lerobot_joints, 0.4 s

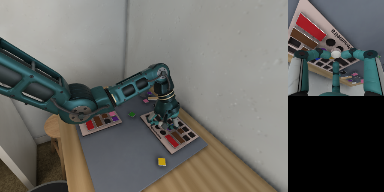R joints 0 34 76 -29 -90 -110, 608 -32 45, 12 15 -98, -32 94 10, 27, tips 0 -23 136, 20 12 137, -16 9 134. Torso joints 654. Base. Camera 283 -324 476, 47 66 -58, 86 -50 12
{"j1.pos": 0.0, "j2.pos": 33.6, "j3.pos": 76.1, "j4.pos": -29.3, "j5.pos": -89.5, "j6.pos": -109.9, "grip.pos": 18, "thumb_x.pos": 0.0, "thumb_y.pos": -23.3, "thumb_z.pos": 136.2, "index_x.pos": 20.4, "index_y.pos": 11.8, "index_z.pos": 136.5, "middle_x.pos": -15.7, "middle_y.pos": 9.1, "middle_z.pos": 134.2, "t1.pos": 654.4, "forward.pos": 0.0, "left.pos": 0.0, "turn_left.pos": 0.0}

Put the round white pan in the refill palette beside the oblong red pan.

{"j1.pos": 2.3, "j2.pos": 33.5, "j3.pos": 73.6, "j4.pos": -28.8, "j5.pos": -86.1, "j6.pos": -110.5, "grip.pos": 8, "thumb_x.pos": 0.0, "thumb_y.pos": -21.3, "thumb_z.pos": 136.2, "index_x.pos": 17.2, "index_y.pos": 9.7, "index_z.pos": 135.0, "middle_x.pos": -15.7, "middle_y.pos": 9.1, "middle_z.pos": 135.2, "t1.pos": 654.4, "forward.pos": 0.0, "left.pos": 0.0, "turn_left.pos": 0.0}
